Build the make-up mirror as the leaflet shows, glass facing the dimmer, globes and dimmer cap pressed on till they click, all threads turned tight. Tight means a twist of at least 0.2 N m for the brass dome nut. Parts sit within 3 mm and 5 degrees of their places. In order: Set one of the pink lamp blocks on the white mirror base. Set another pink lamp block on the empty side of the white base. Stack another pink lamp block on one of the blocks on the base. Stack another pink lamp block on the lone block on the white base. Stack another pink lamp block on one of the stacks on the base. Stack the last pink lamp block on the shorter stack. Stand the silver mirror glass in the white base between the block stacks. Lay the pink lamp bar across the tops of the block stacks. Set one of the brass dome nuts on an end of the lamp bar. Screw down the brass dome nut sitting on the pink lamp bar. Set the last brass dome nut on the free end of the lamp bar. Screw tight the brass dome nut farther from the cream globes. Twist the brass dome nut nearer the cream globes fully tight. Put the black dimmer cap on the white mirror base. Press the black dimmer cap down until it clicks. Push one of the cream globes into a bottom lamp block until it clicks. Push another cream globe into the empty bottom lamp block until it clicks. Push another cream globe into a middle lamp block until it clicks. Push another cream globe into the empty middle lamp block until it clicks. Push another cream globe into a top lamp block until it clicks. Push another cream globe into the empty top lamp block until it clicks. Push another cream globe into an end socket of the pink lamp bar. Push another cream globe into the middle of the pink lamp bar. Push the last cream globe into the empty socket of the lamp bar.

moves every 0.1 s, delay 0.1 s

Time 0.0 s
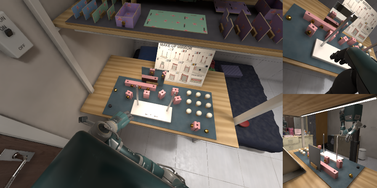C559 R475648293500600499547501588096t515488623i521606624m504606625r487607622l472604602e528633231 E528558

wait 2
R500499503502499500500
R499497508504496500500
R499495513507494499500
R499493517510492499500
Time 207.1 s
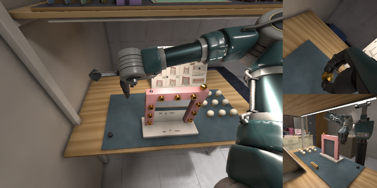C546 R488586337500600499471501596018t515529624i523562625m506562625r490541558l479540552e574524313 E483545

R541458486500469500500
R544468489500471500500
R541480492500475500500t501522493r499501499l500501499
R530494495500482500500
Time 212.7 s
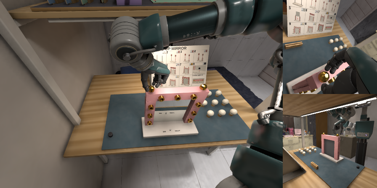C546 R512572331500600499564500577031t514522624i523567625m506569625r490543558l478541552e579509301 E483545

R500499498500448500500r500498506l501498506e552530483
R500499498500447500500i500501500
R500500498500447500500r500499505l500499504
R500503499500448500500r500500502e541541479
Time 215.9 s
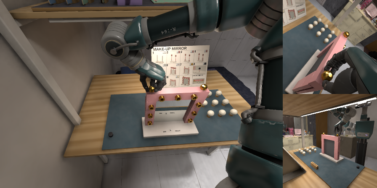C546 R513576331500600499599500510017t514531624i524564625m506562624r490542556l478541551e561504306 E483545

hold
R501499500500500501500
Rt505521493i497489497m500492497
Rt502507498i499496499m500497499r500499500
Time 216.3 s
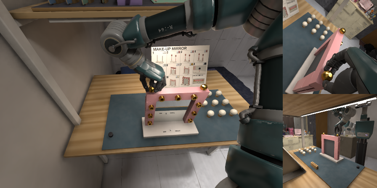C546 R512576332500600499600500508017t514531624i525563625m506562625r489543556l478541551e561504306 E483545

R501498500500498500500t500499500i500501500m500501500
R501493500500488500500t500499500i500501500
R500488499500474501500t500499500i500503500m500503500
R499489497500461501500i500503500m500503500
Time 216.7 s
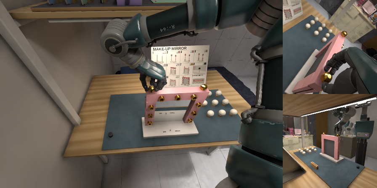C546 R513573332500600499597500525022t513527624i524565625m506564625r490542556l478541551e564503304 E483545

R499495497500452500500t501496500i500506500m500506500r500500501l500499501e531504489
R499500497500448500500i500504500r500499502e538509488
R499500498500448500500r500498506l500499504
R500500498500448500500r500499504
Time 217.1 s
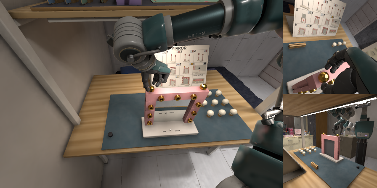C546 R512572331500600499564501577030t514524624i524570625m506569625r490542557l478541552e574505301 E483545

R501500498500447500500i499501500l501499506e554531483
R501499498500447500500t501500500r500500505
R500499498500448500500m500501500l501499504
R500502499500449500500
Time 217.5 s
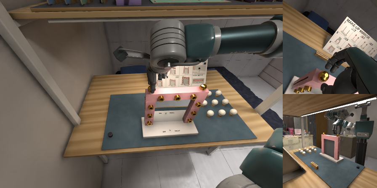C546 R513572331501600499493501600032t515523624i524570625m506570625r490541563l478539558e594517295 E483545

R500505500500450501500r500500502e532539482
R499507501500457501500
R499508500500465501500
R498507500500479500500
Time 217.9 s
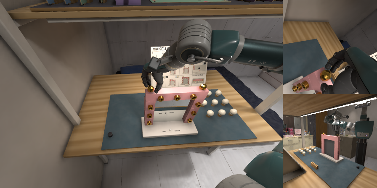C546 R512574332500600500433500574032t515523624i523571625m506571625r490540566l479539559e607531289 E483545

hold
R499500498
hold
hold
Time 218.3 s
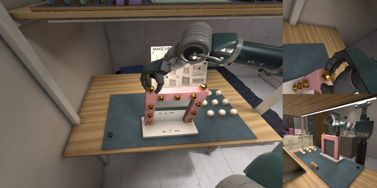C546 R512576332500600500424500565032t515523624i523571625m506571625r490540566l479539559e609534289 E483545

hold
R499500499500502500500t500505500i500496500m500496500
R499499499500503500500i500490500m500490500
R499499498500503500500i500493500
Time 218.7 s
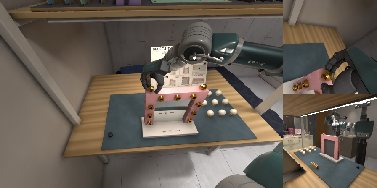C546 R512576332500600500425500567026t515526624i524568625m506567625r490540566l479539559e608534289 E483545

R500499498500505500500t500504500i500501500m500496500
R500500497500514500500t500504500m500501500
R500500496500526500500t500504500
R499500497499538500500t500503499i500496499m500497499e486478508
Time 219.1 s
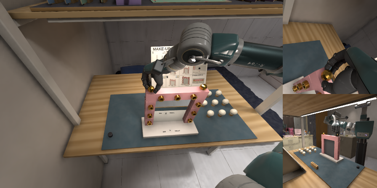C546 R513576331500600500441500581021t515531624i524569626m506566626r490540566l479539559e607532289 E483545

R498500498500546500500t501509497i499491498m500492497r500500498l500500499
R498500498500551499500t502517494i499487497m500488496r500500497l501500497
R498499498500552500500t503524490i498486496m499486494e457461520
R498499498500552500500t503525490i498486496m499486494r500500497
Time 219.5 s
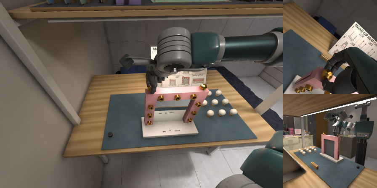C546 R513576331500600499506501600017t515532624i524565625m506563625r490540563l479539557e593517296 E483545

R498499499500552499500t504526489r500500497l501501497e449468518
R498499500500552499500t504525490
R498499500500552500500m500488495r500500497e454482514
R499499501500552500500r500501497l500500498
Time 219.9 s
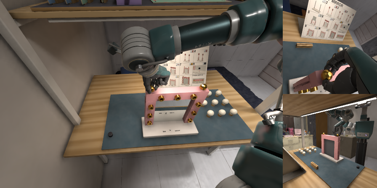C546 R512576331500600500566500575016t514532624i524565625m506562625r490540561l479540554e578508302 E483545

R500499502500550500500
R500499501500543500500e476498507
R501499501499534500500r500501498l500501499
R501499500499520500500
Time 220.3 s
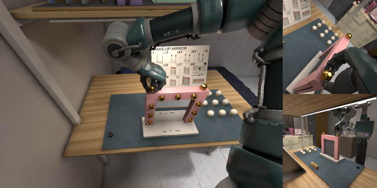C546 R513576332500600500599500515017t514531624i524564625m506562625r490541558l479540552e563505306 E483545

R501499500500508500500
Rt505525491i498489497m499489496r500501499l500501499
hold
hold
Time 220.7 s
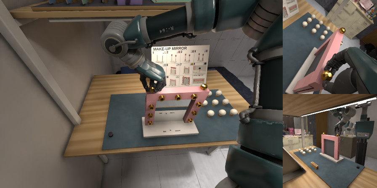C546 R513576332500600500600500508017t513531624i524563625m505561625r490542556l478541551e562505307 E483545

R501499501t504519494i499493498m500493497
R501498501499498500500t502507498i500498499m500498499
R501492501499488500500t500500499i500501500m500501500
R500487500500475501500t500499500i500502500m500502500
R499488498500461501500i500503500m500502500e523497490
